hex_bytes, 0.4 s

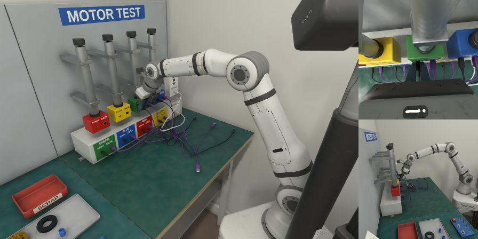R -175 441 910, -39 86 32, 64 0 77, 11. Base. Camera 616, 0 49 87, 100 0 0

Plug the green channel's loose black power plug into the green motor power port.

7EF8017F6800800800BAB800800800
